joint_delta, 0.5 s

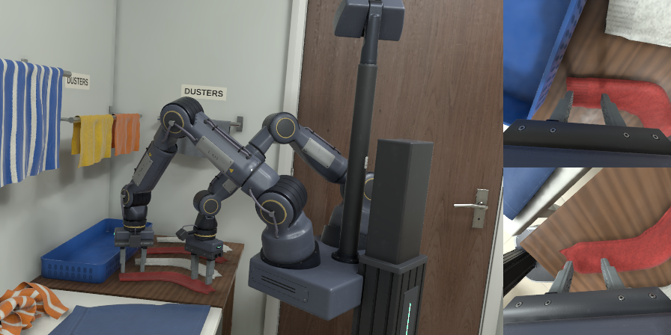R joints -61 76 -5 78 -8 43 -30, 309 238 34, 0 1 -100, 99 11 0, 46. L joints 18 46 -4 91 -26 38 -30, 488 357 34, 0 0 -100, -49 -87 0, 46. Torso joints 539. Base. Camera -678 1130 552, 67 -73 -13, -73 -68 8

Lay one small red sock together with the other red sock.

R503515500496498487501500 L502516497497498486502500 B500500500
